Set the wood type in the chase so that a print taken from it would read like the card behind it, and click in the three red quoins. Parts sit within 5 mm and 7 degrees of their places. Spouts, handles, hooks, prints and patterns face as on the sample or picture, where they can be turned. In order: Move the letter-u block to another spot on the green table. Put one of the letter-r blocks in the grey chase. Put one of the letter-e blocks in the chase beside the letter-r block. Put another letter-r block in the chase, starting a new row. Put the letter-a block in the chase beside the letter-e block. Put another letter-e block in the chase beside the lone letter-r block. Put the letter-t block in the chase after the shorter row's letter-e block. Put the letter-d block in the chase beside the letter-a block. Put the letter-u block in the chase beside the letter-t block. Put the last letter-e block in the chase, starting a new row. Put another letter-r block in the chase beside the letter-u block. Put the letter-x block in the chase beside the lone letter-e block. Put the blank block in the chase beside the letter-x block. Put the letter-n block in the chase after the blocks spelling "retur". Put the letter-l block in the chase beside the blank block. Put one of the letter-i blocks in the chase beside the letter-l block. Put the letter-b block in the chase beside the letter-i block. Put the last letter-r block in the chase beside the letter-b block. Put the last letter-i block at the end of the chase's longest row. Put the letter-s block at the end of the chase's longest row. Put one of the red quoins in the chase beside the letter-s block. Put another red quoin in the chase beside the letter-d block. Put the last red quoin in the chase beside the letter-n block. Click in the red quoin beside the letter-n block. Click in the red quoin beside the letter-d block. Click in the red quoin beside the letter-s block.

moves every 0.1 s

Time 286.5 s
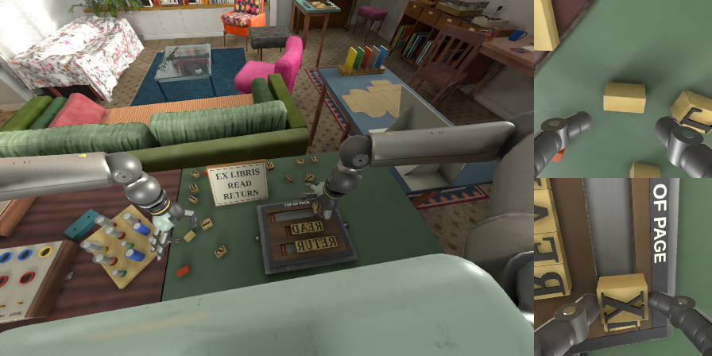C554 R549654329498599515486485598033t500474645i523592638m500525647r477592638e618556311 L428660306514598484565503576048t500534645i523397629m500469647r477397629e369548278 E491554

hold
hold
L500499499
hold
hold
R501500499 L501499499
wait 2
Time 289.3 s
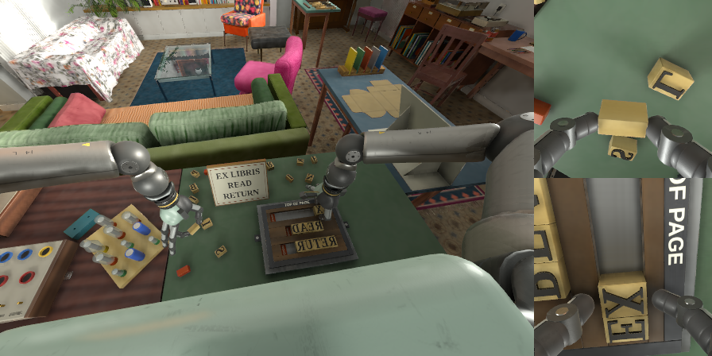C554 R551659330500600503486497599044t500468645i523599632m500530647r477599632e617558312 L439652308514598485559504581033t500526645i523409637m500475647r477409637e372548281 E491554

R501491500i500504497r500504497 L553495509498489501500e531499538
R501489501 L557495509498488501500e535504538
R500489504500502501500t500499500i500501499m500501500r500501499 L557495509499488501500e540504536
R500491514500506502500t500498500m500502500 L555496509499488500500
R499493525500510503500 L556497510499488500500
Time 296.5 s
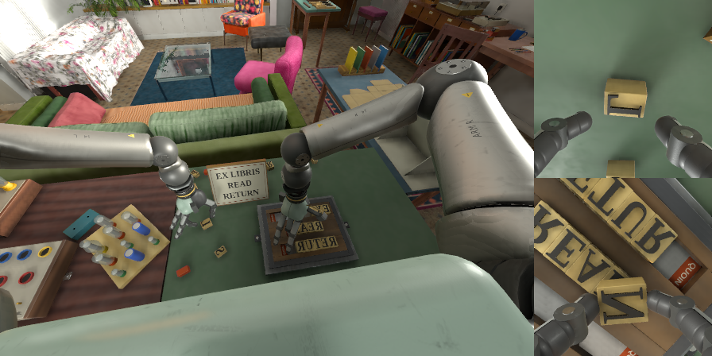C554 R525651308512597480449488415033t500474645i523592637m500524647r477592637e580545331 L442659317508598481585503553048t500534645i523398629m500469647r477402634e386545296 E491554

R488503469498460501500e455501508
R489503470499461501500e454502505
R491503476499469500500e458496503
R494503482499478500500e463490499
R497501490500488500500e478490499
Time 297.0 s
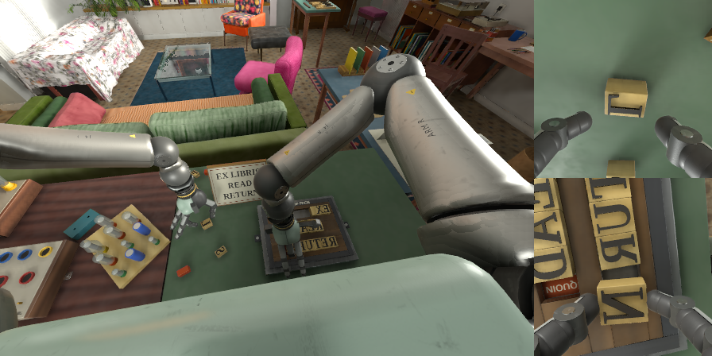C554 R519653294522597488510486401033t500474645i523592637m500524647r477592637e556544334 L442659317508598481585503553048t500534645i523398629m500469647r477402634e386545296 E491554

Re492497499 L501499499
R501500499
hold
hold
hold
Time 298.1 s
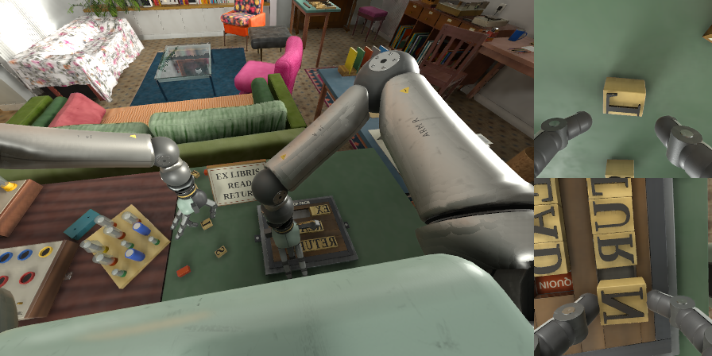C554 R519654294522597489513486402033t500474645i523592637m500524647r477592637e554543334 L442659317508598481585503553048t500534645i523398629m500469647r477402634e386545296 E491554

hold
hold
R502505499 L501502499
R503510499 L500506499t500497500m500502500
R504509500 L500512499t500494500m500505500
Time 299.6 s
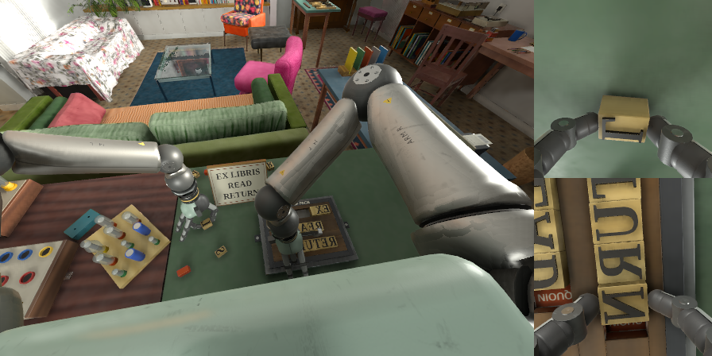C554 R521660294520598501514498401035t500473645i523592637m500526647r477592637e551548334 L442666317508598481585503553033t500526645i523403634m500476647r477406636e388550297 E491554

R501501499501500500500t500496500m500503500 L501476499
Rt500493500m500504499 L501470499i500503502
Rt500492501m500503500 L501470499r500502501
R501500499t500493501m500502500 L501479499r500503502
R501499499t500494501 L501491499i500502501r500504503
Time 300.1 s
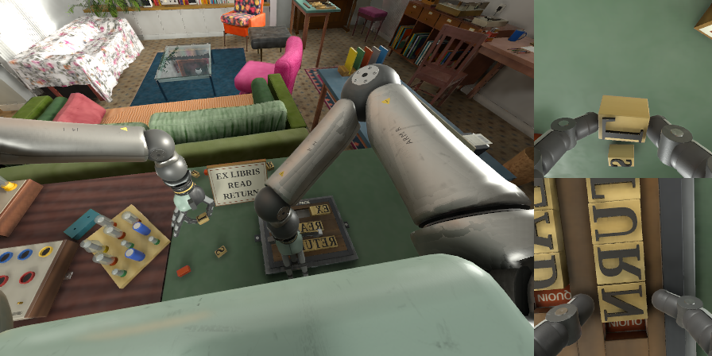C554 R521660294520598501514499401044t500468645i523592637m500530647r477592637e550548334 L442653317508598481585503553033t500526645i523407637m500476647r477407636e385541295 E491554

R501496500 L501497500
R501492500t500498500 L502499500500499500500
R502488502t500502500i500505497r500505497 L509499500500497500500
R503486507500498501500t500501500i500508495m500502500r500508495e511484499 L518498500499494501500
R507488522500495502500i500508494r500508494e525482499 L534496502499489501500
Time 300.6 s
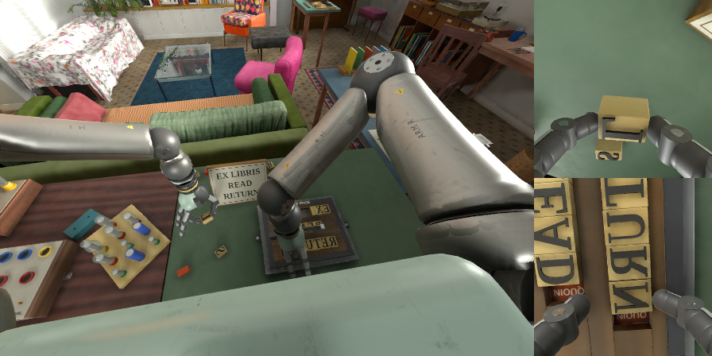C554 R522655297520598502516498401047t500466645i523598633m500531647r477598633e553543334 L448652318509598481581504559033t500526645i523409638m500476647r477409638e388541296 E491554

R512491538499492503500i500505495r500505495e542482498 L547495504499485501500
R516492551499489504500t500501500i500503497r500503497e552483495 L555495505499482502500
R517493557499487505500i500503498r500503498e556485492 L557495505499481502500
R517494560499486506500e553494489 L557495504499481501500
R516496560499486505500e549504489 L556496503498480501500
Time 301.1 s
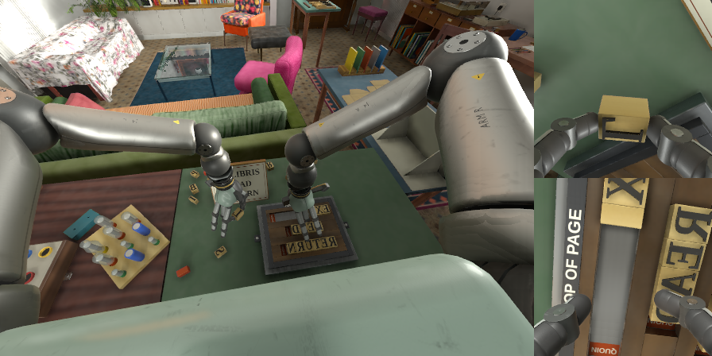C554 R530651327511599503538499408048t500466645i523603629m500532647r477603629e579536330 L478650320513598483556507583033t500526645i523409638m500476647r477409638e404545307 E491554

R516498560499487505500e537507490 L555497504498480501500
R516499560499487505500e527512492 L554499504499481500500
R516501560499486505500e518514495 L555500504499481500500
R515504556499487504500e506509499 L555501504498481500500
R511503546499490503500 L556502504498480500500
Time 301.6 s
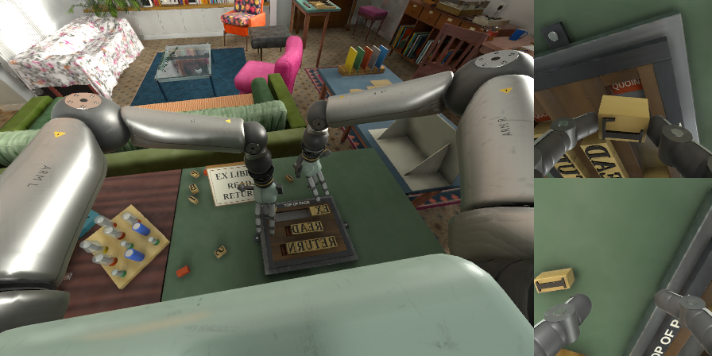C554 R539652360502600501559500419048t500466645i523602629m500532647r477603629e592541326 L508650323518597485522511597033t500526645i523409638m500476647r477409638e426551315 E491554

R507502530500492502500 L554504504499481500500
R503500515 L554504504499481500500
R500499504501499501500 L551504503498482500500
L541504502499485500500
R499499498500500500500 L530504502500489499500
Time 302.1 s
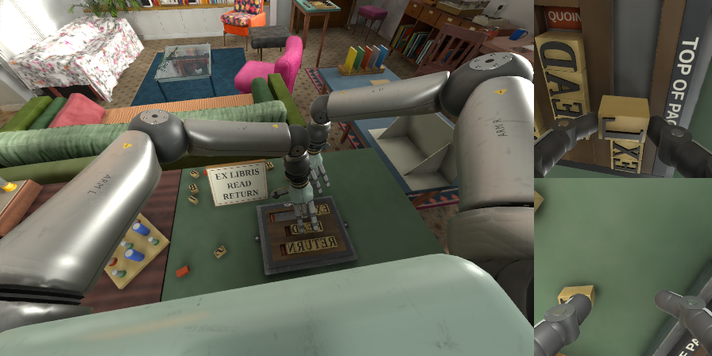C554 R540653366500600501563501422048t500466645i523602629m500532647r477603629e591541327 L534653325521597487491515599033t500526645i523409638m500476647r477409638e450559316 E491554

L515502501500494499500
L504500500
hold
hold
hold
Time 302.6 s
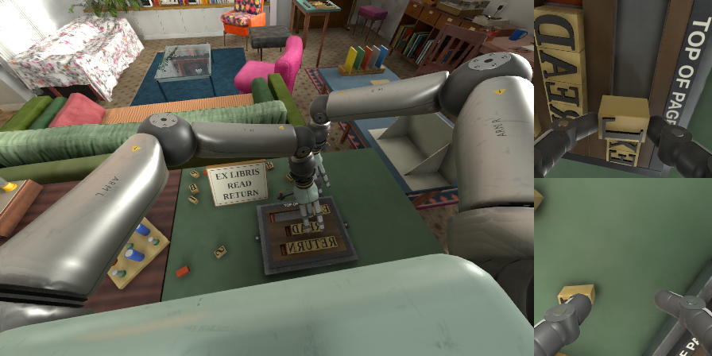C554 R540653366500600501563501422048t500466645i523602629m500532647r477603629e591541327 L538653326522597488486515598033t500526645i523409638m500476647r477409638e454561315 E491554

hold
hold
R498498499 L498500499
hold
L498499498
hold
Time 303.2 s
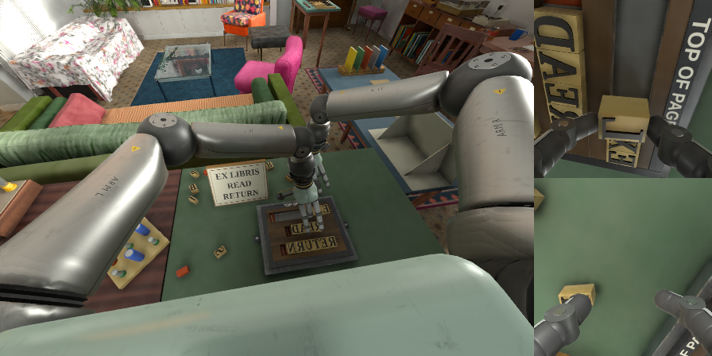C554 R540653366500600501563501422048t500466645i523602629m500532647r477603629e591541327 L538654326522597488486515598033t500526645i523409638m500476647r477409638e453561315 E491554

hold
hold
R499499503 L499505500
R498499508 L500510500
R496499516 L501510500
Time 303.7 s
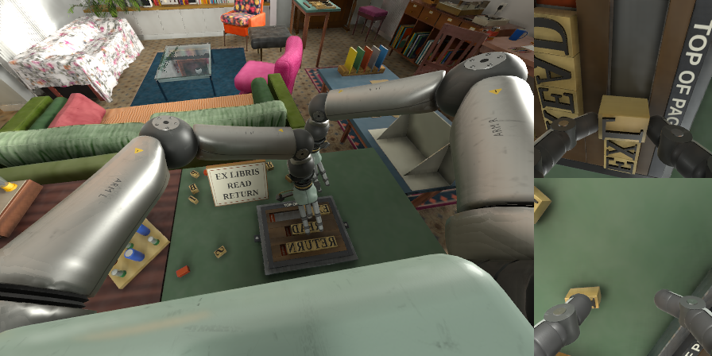C554 R540653368500600501563501422048t500466645i523602629m500532647r477603629e590542327 L538656326522597488486515598033t500526645i523409638m500476647r477409638e454562315 E491554

R493499522500500499500 L503507500
R487501519499500499500 L502504501
R482503511 L500501501
R478505502500500499500 L499500500502500500500
R477508494500500499500 L500501499503500500500t500497499m500504499
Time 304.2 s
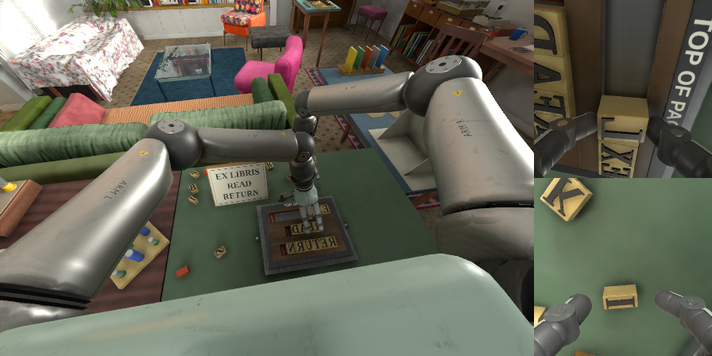C554 R532654376501600499563499422048t500466645i523602629m500532647r477603629e578544331 L539658326522597489487514598033t500526645i523409638m500475647r477409638e456563314 E491554

R481511489 L500503498505500501500t500499500m500502500
R486511489500500500500 L500504497507500501500t500501500m500501500
R492507493 L501502497507500501500t500502500m500501500
R497503497 L500502497505500501500m500500499e503496500
L500501498503500501500t500503500
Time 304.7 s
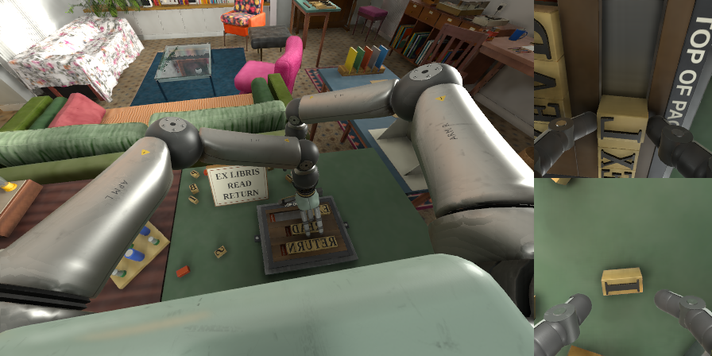C554 R526659372502600499563498422048t500466645i523602629m500532647r477603629e574548333 L540660326520598500486503599035t500526645i523409638m500473647r477409638e456562315 E491554

Lt500505500m500497499
Lt500507500m500495500
Lt500507500m500496500
Lt500507501m500498501
L499499499
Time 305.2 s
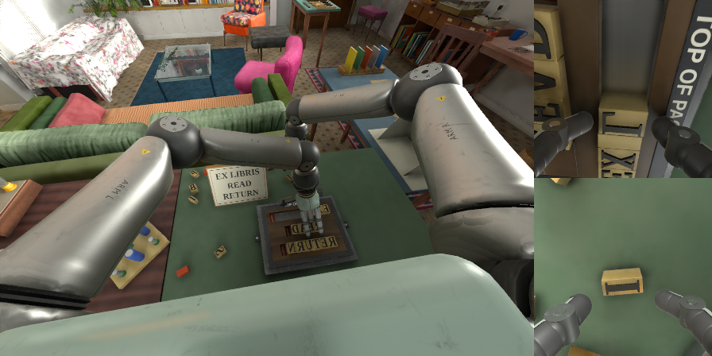C554 R526659372501600499563498422048t500466645i523602629m500532647r477603629e574548333 L540660326520598501486502599045t500532645i523409638m500469647r477409638e457562315 E491554

L499496499t500505501m500501500
L499492499m500501500
L496488498t500499500i500496497r500496497
L490487498t500499500i500492494m500498500r500492494
L474491497500498501500i500491493m500498500r500491493
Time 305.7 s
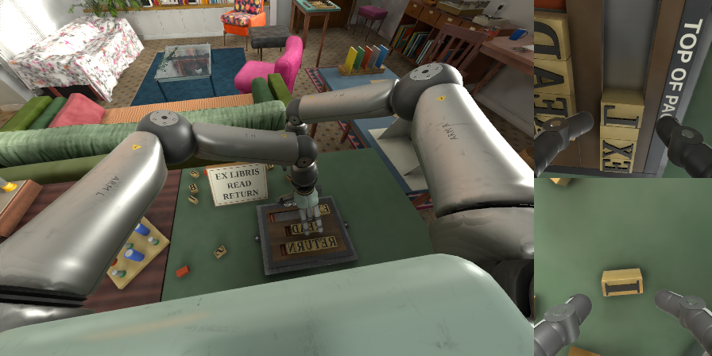C554 R526659372501600499563498422048t500466645i523602629m500532647r477603629e574548332 L538656326520598501486502599047t500535645i523406636m500470647r477405636e454559315 E491554

L458496495500496502500i500493495r500493494
L445498495499495502500i500495496r500496496
L438497495499495502500r500497498
L436497494499495502500
L436497494499495503500i500498498e448491492
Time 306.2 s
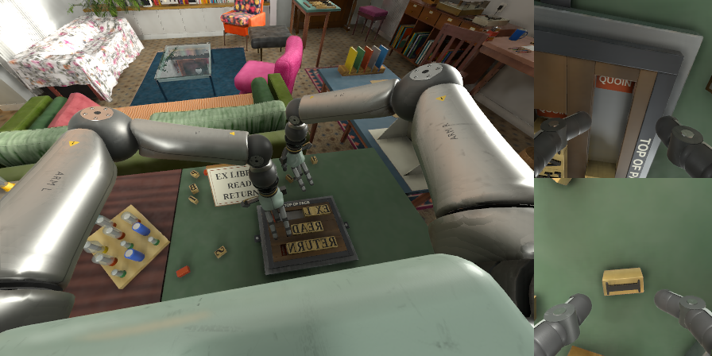C554 R526659372501600499563498422048t500466645i523602629m500532647r477603629e575547332 L505654324516599501476502597049t500535645i523400632m500468647r477398629e428557315 E491554

L437497494499495503500i500496497
L437497494499495503500
L436497494499495503500i500498498
L436497495499495503500
L437497495499495503500e453491474
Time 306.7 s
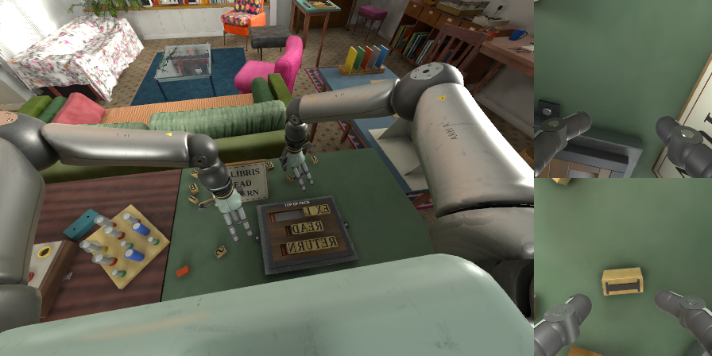C554 R526659372501600499563498422048t500466645i523602629m500532647r477603629e575547332 L474653322512599501468502595049t500535645i523397629m500468647r477398629e399553305 E491554

L436497495499494503500e456489470
L438498495499495503500
L439498497499495503500
L445498507499494503500
L453500519499494502500
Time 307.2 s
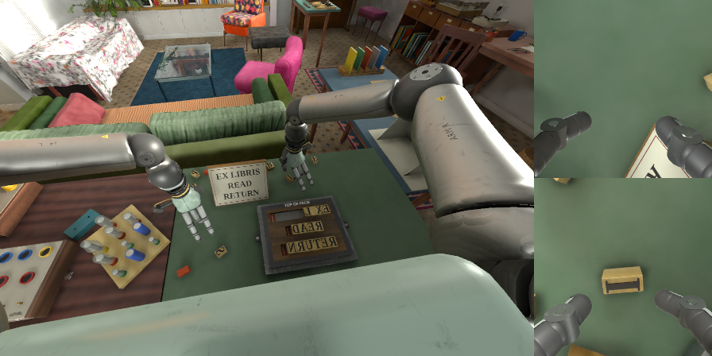C554 R527659372502600499563498422048t500466645i523602629m500532647r477603629e575548333 L437652323506600501457502590049t500535645i523397629m500468647r477398629e377550287 E491554

L464502537498495503500
L473504551498495503500e518499519
L479506557499495503500e525500526
L481508556500495503500e530503528
L485511545500496502500
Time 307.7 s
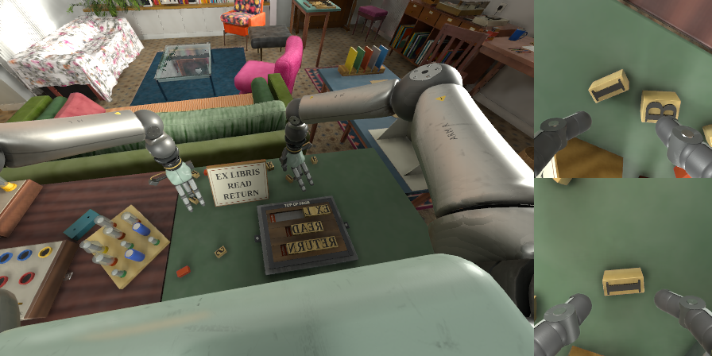C554 R526660372502600499563498422048t500466645i523602629m500532647r477603629e575548332 L423656351502600497448503586049t500535645i523397629m500468647r477398629e384550294 E491554

L489511531500497502500
L494509516
L498504506
hold
hold
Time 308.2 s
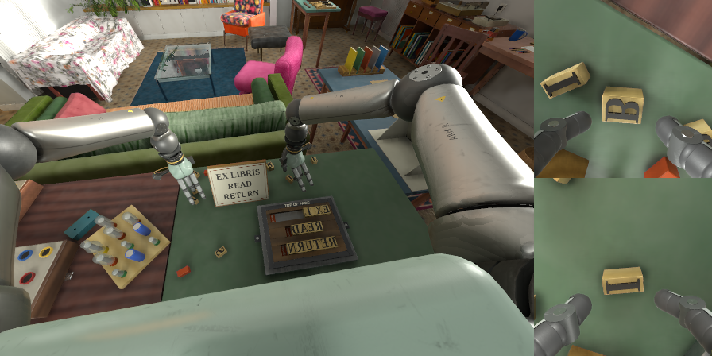C554 R526660372502600499563498422048t500466645i523602629m500532647r477603629e575548332 L421660357501600497447503585049t500535645i523397629m500468647r477398629e391553300 E491554

hold
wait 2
L501500499
R501499498 L502500499
hold
R501499499
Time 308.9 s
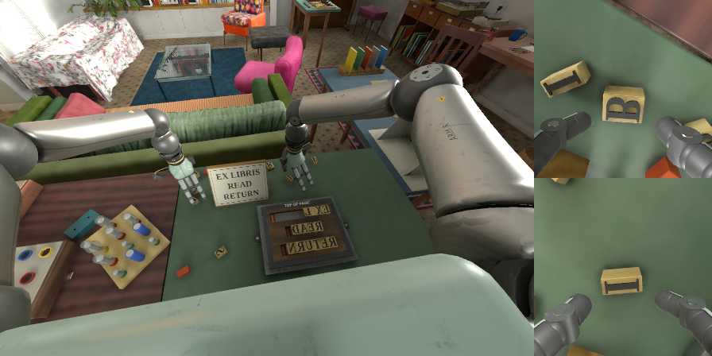C554 R527660372502600499563498422048t500466645i523602629m500532647r477603629e575548332 L421660358501600497447503585049t500535645i523397629m500468647r477398629e391553300 E491554

hold
hold
R501502499
R501506500t500503500m500498500
R501512500t500506500m500495500
R501516499m500495500
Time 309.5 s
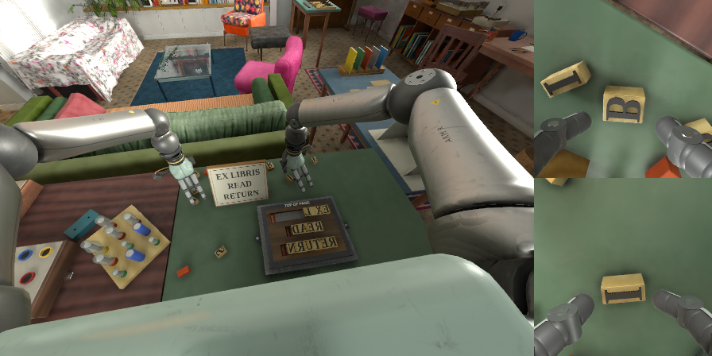C554 R527663372502600499563498422044t500468645i523602629m500530647r477603629e574550333 L421660358501600497447503585049t500535645i523397629m500468647r477398629e391553300 E491554

R501514498t500506500m500495500
R500508499t500506500m500495500
Rm500495500
Rt500503499m500496499
Rt500503498i500497503m500495498r500497503
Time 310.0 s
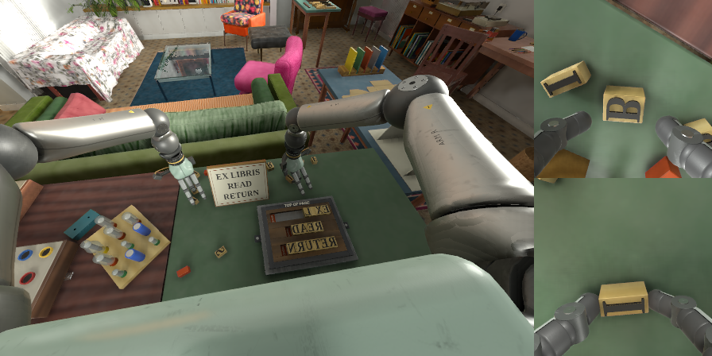C554 R527667372502600499563498422033t500474645i523602629m500525647r477602629e574553333 L421660358501600497447503585049t500535645i523397629m500468647r477398629e391553300 E491554

Rt500505498i500495504m500493498r500495504
Rt500505499i500495504r500495504
R501496499i500496503m500494499r500496503
R501486499i500495504r500495504
R500476498
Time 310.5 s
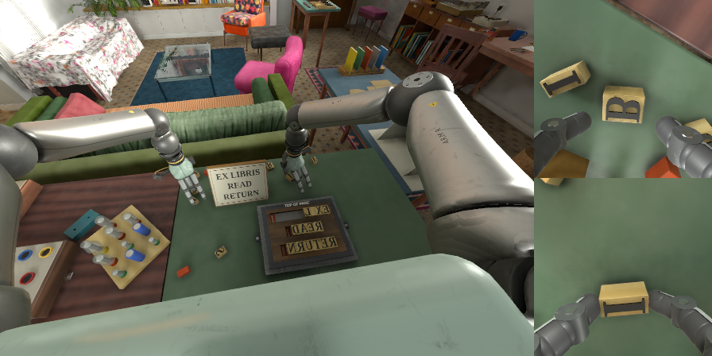C554 R527663372502600499563498422033t500475645i523595635m500525647r477595635e574551332 L421660357501600497447503585049t500535645i523397629m500468647r477398629e391553300 E491554

R500470496i500496503r500496503
R501469492499502499500
R503476478498508499500e510485496
R505485462497513498500e516490495
R508493448496517498500e521498494
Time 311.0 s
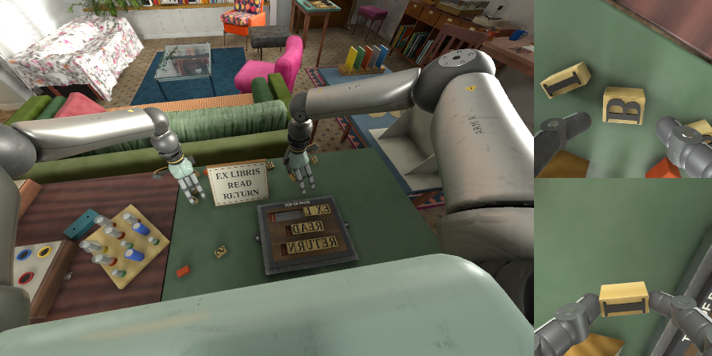C554 R528650360503600496551495414033t500475645i523592637m500525647r477592637e581542330 L421659357501600497447503585049t500535645i523397629m500468647r477398629e391553300 E491554

R508496440496520498500e524501493 L501498499
R509501437495521498500
R508503441495521498500
R507506451496517499500
R504507464497512500500
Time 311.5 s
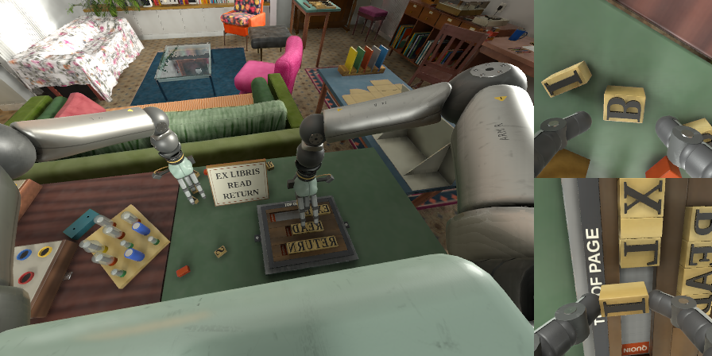C554 R532652330502599488518488402033t500475645i523592637m500525647r477592637e593545327 L421659358501600497447502585049t500535645i523397629m500468647r477398629e391553300 E491554

R502505480498507500500
R501502492
hold
R500500499499500500500
hold
